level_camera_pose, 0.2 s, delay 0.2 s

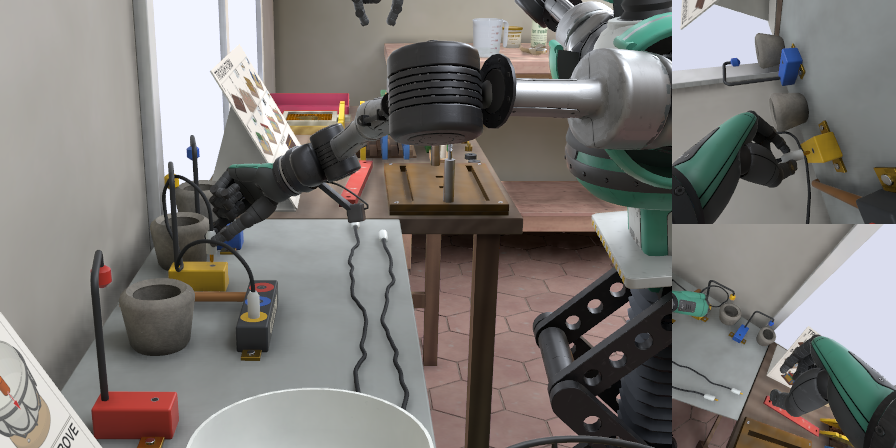R 68 126 1509, 0 100 0, -99 0 10, 15, tips 15 26 125, 15 69 126, 7 43 74, -10 40 66, -21 39 60. L -177 410 1239, -74 60 -30, 38 0 -93, 3, tips 17 -33 125, 16 -58 125, 6 -45 65, -10 -42 58, -21 -41 53. Base. Camera 1343, 0 30 95, 100 1 0
R517531627500600500401500510015t500500500i500500500m500500500r500500500l500500500 L456602560426560470538500407003t500500500i500500500m500500500r500500500l500500500 B500500500

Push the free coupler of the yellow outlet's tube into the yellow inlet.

Rm500500499r500500499 L456605560426560470538500407000t501492498i501507498
